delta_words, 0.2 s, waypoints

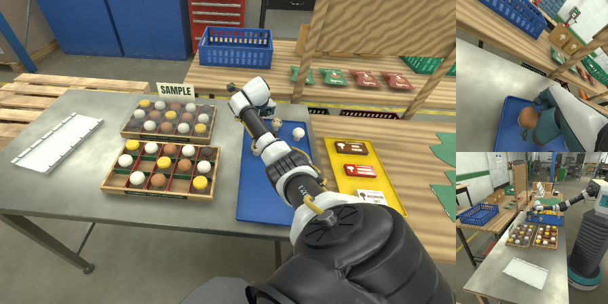R 133 575 717, 0 100 0, 47 -1 88, 28, tips 15 16 124, 15 74 126, 7 44 74, -10 40 66, -21 39 59. Base. Head -43 46. Camera 1471, 1 73 68, 100 -1 0

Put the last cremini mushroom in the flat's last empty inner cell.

R up 1 away 1 close 4t501504499i501496499m500500499r500500499l500500500 B500500500 E501500
